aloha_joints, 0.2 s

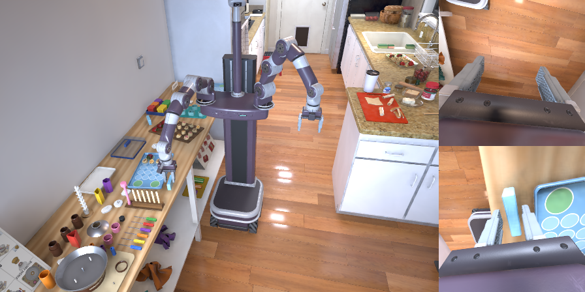R joints 10 63 27 45 0 44 162, 573 -277 52, 1 0 -100, 15 -99 1, 37. L joints 49 17 7 112 0 44 -49, 297 458 293, 0 0 -100, 0 100 0, 94. Torso joints 782. Base. Camera 1707 336 1154, -79 -22 -58, -23 97 -5
[0.853, 0.304, 0.114, 1.954, 0.001, 0.770, -0.854, 1.00, 0.171, 1.095, 0.475, 0.782, -0.002, 0.775, 2.824, 0.39, 0.782, 0.000, 0.000, 0.000]

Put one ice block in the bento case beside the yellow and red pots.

[0.853, 0.304, 0.114, 1.954, 0.001, 0.769, -0.854, 1.00, 0.172, 1.089, 0.478, 0.787, -0.002, 0.773, 2.823, 0.39, 0.782, 0.000, 0.000, 0.000]
